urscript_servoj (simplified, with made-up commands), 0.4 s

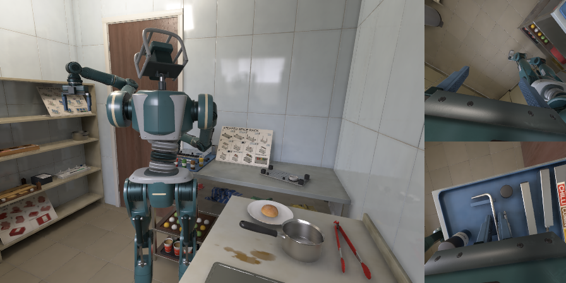R joints 42 1 -45 64 37 -77 -28, 536 26 25, 14 31 -94, 91 -41 0, 14. L joints 110 0 58 122 55 104 48, 154 472 425, 0 0 -100, 0 -100 0, 110. Torso joints 480. Base. Camera -1039 -165 519, 97 -8 -22, -8 -100 3
right: servoj([0.7255, 0.0132, -0.7787, 1.1094, 0.6535, -1.3429, -0.4858])
right: rq_move(223)
left: servoj([1.9228, 0.0057, 1.0159, 2.1314, 0.9647, 1.8072, 0.8293])
left: rq_move(0)
set_torso([0.480])
set_base([0.000, 0.000, 0.0000])

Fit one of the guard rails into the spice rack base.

right: servoj([0.7218, 0.0120, -0.7799, 1.0987, 0.6523, -1.3314, -0.4913])
set_base([0.000, 0.000, 0.0003])
